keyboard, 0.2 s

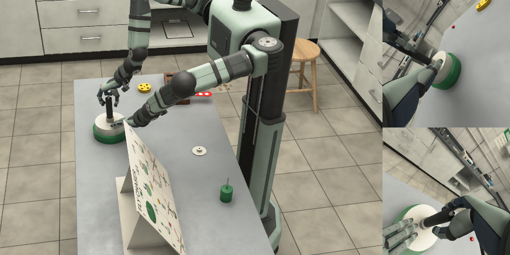R -277 1144 1613, 1 100 -5, -98 2 21, 37, tips 13 14 104, 20 64 105, 6 64 105, -9 34 55. L -184 1243 1543, -5 100 2, 81 5 -58, 25, tips 47 -87 62, 23 -120 81, 4 -129 86, -15 -122 82. Base. Camera 1292, 2 61 79, 100 -4 0

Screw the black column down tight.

R> a2 q20 L> x15 middle 0 0 1
